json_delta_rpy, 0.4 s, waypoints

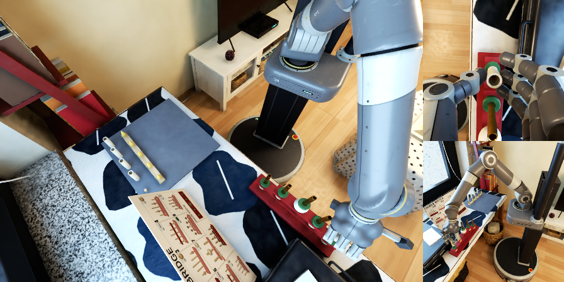R 549 390 161, 9 30 -95, 98 -20 3, 18, tips 0 -22 176, 30 17 178, 0 20 179, -30 17 178. Base. Camera 792 99 831, -39 -30 -87, -55 83 -4

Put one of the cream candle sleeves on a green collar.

{"arm": {"position": {"x": 0.2, "y": -0.3, "z": -24.6}, "rotation": {"roll": 0.0, "pitch": 0.2, "yaw": 0.0}, "grip": 0.14, "thumb": {"thumb_x": 0.0, "thumb_y": -2.4, "thumb_z": 0.2}, "index": {"index_x": 0.0, "index_y": 3.0, "index_z": 0.0}, "middle": {"middle_x": 0.0, "middle_y": 2.1, "middle_z": 0.1}, "ring": {"ring_x": 0.0, "ring_y": 3.0, "ring_z": 0.0}}, "base": {"forward": 0.4, "left": 0.0, "turn_left": 0.0}}
